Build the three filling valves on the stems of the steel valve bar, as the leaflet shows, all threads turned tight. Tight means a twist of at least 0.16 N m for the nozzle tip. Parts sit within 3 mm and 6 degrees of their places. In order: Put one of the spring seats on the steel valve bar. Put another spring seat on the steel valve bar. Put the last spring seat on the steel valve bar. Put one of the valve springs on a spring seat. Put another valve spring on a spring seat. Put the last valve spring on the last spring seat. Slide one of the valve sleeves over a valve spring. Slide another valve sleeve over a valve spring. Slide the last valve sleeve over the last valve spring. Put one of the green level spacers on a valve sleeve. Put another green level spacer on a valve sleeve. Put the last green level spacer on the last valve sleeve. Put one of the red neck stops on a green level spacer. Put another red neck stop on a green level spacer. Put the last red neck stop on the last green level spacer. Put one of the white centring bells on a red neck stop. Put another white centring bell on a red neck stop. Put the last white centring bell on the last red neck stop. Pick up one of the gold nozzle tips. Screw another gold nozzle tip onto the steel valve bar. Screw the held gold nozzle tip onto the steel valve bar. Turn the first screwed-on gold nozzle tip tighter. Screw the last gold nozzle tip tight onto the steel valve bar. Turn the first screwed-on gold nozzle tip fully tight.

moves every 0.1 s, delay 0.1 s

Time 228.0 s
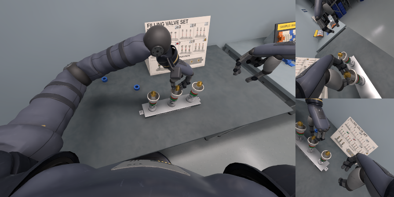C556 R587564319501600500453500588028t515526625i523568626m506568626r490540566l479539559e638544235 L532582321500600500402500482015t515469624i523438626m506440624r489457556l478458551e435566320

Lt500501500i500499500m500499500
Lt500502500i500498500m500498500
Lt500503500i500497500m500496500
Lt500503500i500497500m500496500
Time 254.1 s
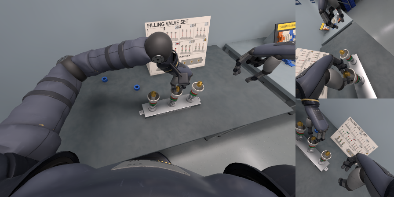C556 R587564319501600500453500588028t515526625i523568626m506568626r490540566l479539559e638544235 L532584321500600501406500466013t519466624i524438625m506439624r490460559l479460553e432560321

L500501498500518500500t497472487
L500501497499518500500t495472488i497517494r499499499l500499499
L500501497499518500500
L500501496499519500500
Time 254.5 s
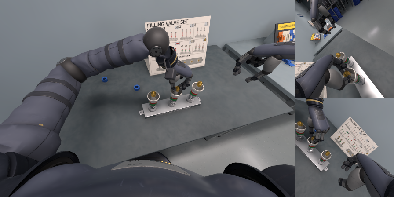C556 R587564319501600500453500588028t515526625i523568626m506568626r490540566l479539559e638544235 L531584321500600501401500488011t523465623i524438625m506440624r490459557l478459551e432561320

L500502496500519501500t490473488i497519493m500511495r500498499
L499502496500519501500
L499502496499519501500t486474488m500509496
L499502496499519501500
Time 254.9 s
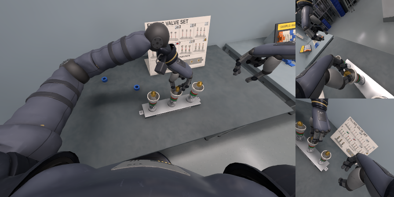C556 R587564319500600500453500588028t515525625i523568626m506568626r490540566l479539559e638544235 L531584321500600501401500517009t526464623i525437626m505442624r490457556l478458551e434563320

L498502496500519501500t483474488
L498502496500519501500
L498502496499519501500t480476488i496521492
L499502496499516501500
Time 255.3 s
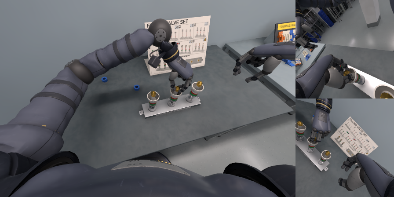C556 R587564319501600500453500588028t515525625i523568626m506568626r490540566l479539559e638544235 L531584321500600501408500539006t528462622i526437626m504444623r490457556l478458551e437563320

hold
hold
L498502495499502501500
hold
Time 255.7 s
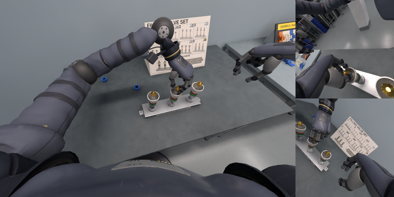C556 R587564319501600500453500588028t515525625i523568626m506568626r490540566l479539559e638544235 L531584322501600501414500550004t529460622i527437626m504445623r490457556l478458551e440564321

L499501495t491489496i497510496m501503498
L500501496t500501500i500501500m500500501
L500495496499500501500t500502500i500498500m500498500
L500484496500498501500t498503500i500497500m500496500
L496470497500495500500t498503500i500496500m500496500e497480503
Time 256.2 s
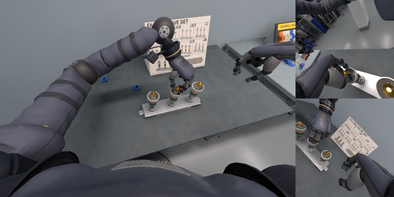C556 R587564319501600500453500588028t515525624i523568626m506568626r490540566l479539559e638544235 L532583321500600500413500550008t531463622i527436626m503443623r490457556l478458551e441562321

L490459499500492500500t496508501i500495500m500493501r500501502l500501501
L480460501500490500500t492509502i498497500m501492502r500500504l500501504
L469467502500489500500t490508502m502493502r500501504l500501503
L459477503500489501500t491505501m502496501r500503504l501501505
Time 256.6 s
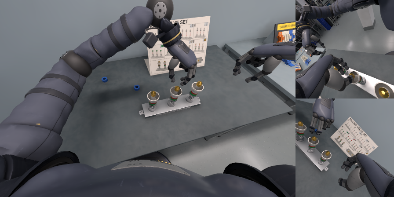C556 R587564319500600500453500588028t515525624i523568626m506568626r490540566l479539559e638545235 L526567321500600501408500539023t524471623i525431626m504435624r490457559l478460554e433553322

L454485503500490501500t494503501i499501500r500502504l501501504
L458492502499491500500m501499500r500501505l501501504
L468496501499494500500t498501500l500500502
L481498501500497500500
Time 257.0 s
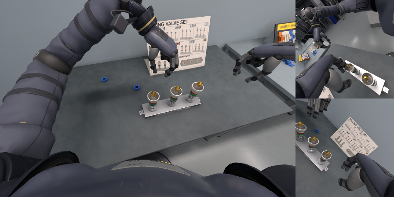C556 R587564319501600500453500588028t515525625i523568626m506568626r490540566l479539559e639545235 L508561322500600500403500525028t516475625i524432626m506432625r490460564l479461559e418553318

L492498501r500500501l500500501
hold
hold
hold
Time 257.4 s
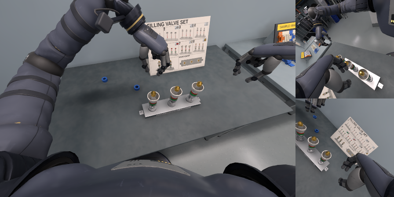C556 R587564319500600500453500588028t515525625i523568626m506568626r490540566l479539559e638545235 L504561322500600501403500523028t516475624i524432626m506432625r490460566l478461560e415553317

L502494500500496501500
L506489500500491501500
L517493501500487500500
L528500502500485500500e515489505
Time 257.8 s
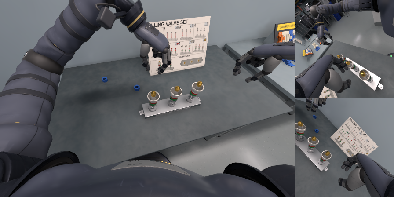C556 R587564319501600500453500588028t515526624i523568626m506568626r490540566l479539559e638544235 L505558322499600500401499517028t516475624i524432626m506432625r490460566l478461560e416551318

L535503504500483500500e520487506
L536504504500483500500
L536506503500483499500
L536506503501482499500
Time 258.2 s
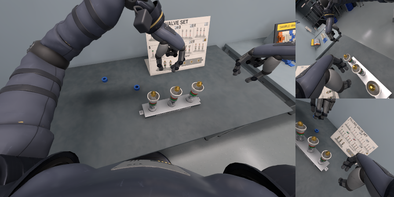C556 R587564319501600500453500588028t515526625i523568626m506568626r490540566l479539559e638544235 L519559324499600500400499493028t516475624i524432626m506432625r490460566l478461560e424546320

L535508503501482500500
L534510503501482500500
L533513504500482499500
L532514503500483499500
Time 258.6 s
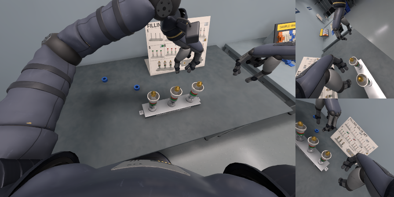C556 R587564319501600500453500588028t515526625i523568626m506568626r490540566l479539559e638544235 L534563325499600500406499466028t516475624i524432626m506432625r490460566l478461560e437542322

L531516503501483500500
L530518503501483500500
L529519502500483500500e529495497
L527519502500483500500e528486495
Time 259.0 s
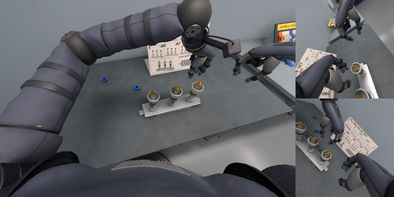C556 R587564319501600500453500588028t515526625i523568626m506568626r490540566l479539559e638544235 L548570327499600500418499443028t516475624i524432626m506432625r490460566l478461560e450542322

L521516502501486500500e522481494
L515512502501491499500e515484495
L507506501501495499500e507491497
Le502496499
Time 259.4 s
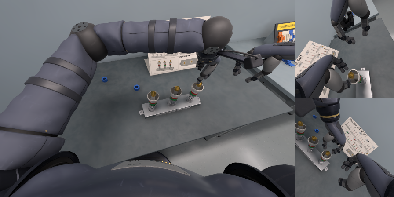C556 R587564319501600500453500588028t515525624i523568626m506568626r490540566l479539559e638545235 L558577328499600500431499428028t516475624i524432626m506432625r490460566l478461560e460535320

L499500500500500500500
hold
Li500501499
L500502499t499499500
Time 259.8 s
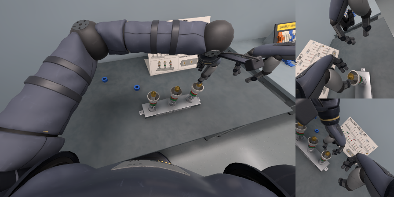C556 R587564319501600500453500588028t515525624i523568626m506568626r490540566l479539559e638545235 L558577328499600500432500427028t516475624i524432626m506432625r490460566l478461560e461534319

L500505499500501499500
L499508499i500499500
L499511500
L500511500
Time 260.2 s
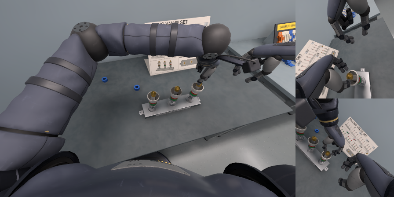C556 R587564319501600500453500588028t515525625i523568626m506568626r490540566l479539559e638545235 L558579328500600500431500427027t515474624i524433625m506432625r490460566l478461560e460536320

L500509500t500499500i500502500m500501500
L500507500t501494499i500501500m500502499l500500499
L499505500t500498500i500501500m500503500l501500500
L499502499t500497500i500503500m500504500
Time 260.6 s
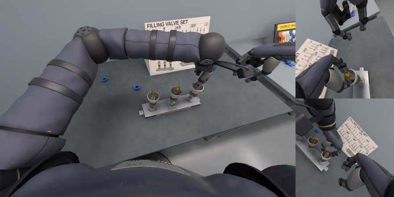C556 R587564319501600500453500588028t515525625i523568626m506568626r490540566l479539559e638545235 L558584328500600500431500427023t515471624i524433625m506434625r490460566l478461559e460538320

Lt500498501
L500500499t500497500i500503500m500504500
L500500499t500496500i500503500m500504500
Lt499500500i500504500m500499500
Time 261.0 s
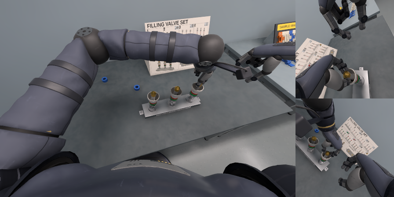C556 R587564319501600500453500588028t515526625i523568626m506568626r490540566l479539559e638545235 L558584328500600500431500427018t515469624i524436625m506437625r490460566l479461560e460539320

Lt500501500i500502500
Lt501488497i499504499m500506498r500500499l500500499
L500501499500501500500t502478493i498509497m500512496r500500497l500500497
L499501500500508500500t502481493i498508497m500510496
L499500500500514500500t502479492i498510497m499511496r500500497l501500497
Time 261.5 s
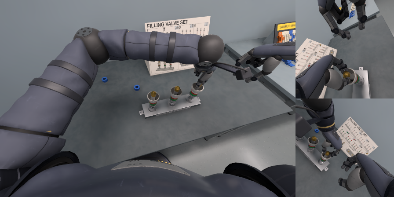C556 R587564319501600500453500588028t515526625i523568626m506568626r490540566l479539559e638545235 L558584327500600500430500429014t515467624i524438625m506438625r490460564l479461558e460539320

L500501500500517500500r500500497l501499498
L500501500500518500500t500479492i498511496m500511495l501499498
L500501499500518500500t500475490i498513496m500512495r500500497l500500498
L500501499499517500500t499473488i498514495m500513494l500500498
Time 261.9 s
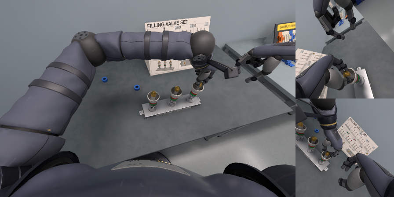C556 R587564319501600500453500588028t515525625i523568626m506568626r490540566l479539559e638545235 L558584328500600500414500449013t519466624i523437625m506439625r490460561l479460555e457541321

L500501499499517500500t497471487i498515494r500499497l500500498
L500501499500518500500t496472487m500513494l500499498e497506501
L500501499500518500500t494472487r500499498
L500502498500518500500
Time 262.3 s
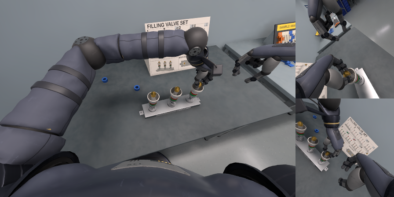C556 R587565319501600500453500588028t515525624i523568626m506568626r490540566l479539559e638545235 L558586328500600500404500472012t522465624i522437625m505440624r490459558l479460552e455546321

L500502498500518500500t491473487i499517494r499499499l500499499
L500502498499519500500t489473488
L500502497499519500500t487474488m500510495r500499499e504503500
Re500503501 L499502497500519501500t485473488r500498499e505496499
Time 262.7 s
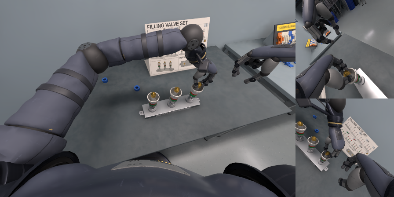C556 R587565319501600500453500588028t515525625i523568626m506568626r490540566l479539559e638545235 L558586328501600500400501498011t525465623i524436625m505442624r490458557l478458551e455549321

L500502497500519501500e507494498
L500502497499518501500e507495498
L500502497499518501500e510496498
L500502497499518501500t490474488m502508496e510496497
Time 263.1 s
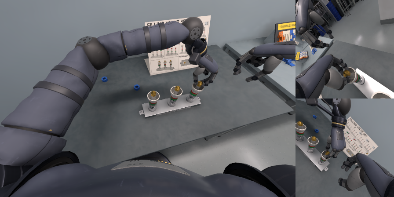C556 R587563319501600500453500588028t515525625i523568626m506568626r490540566l479539559e638544235 L558584328501600500403501524010t519465623i524436625m504443623r490457556l478458551e457544321

Re500498499 L500502496500512500500
Lt492473488i497521493m501508497
Lt512479491i497518494m500509496
Lm499509496
